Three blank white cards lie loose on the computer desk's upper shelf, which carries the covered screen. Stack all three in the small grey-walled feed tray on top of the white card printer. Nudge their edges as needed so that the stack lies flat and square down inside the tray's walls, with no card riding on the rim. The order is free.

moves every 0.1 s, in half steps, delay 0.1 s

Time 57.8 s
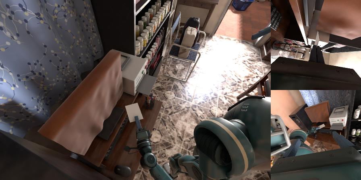C555 R625575357411538476483522596110e707620387 L503662328484501599500400501000e560670219

L485416542497538501500e366464511
L484414541497536501500
L484418550496536500500
L486424561496534500500
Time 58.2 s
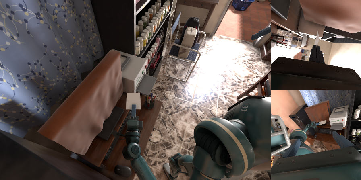C555 R625575357411538476483522596110e707620387 L500644337512504599501400504000e531662224

L488446577498528499500
L493470592498520499500e405450570
L495482593499514502500e419448567
L496490585499510502500
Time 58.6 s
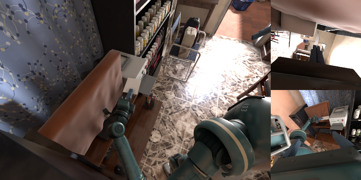C555 R624575357411538476483522596110e707620387 L498633355532506595502400506000e509651239

L496496563500506500500
L495500543500504500500
L497502523
hold
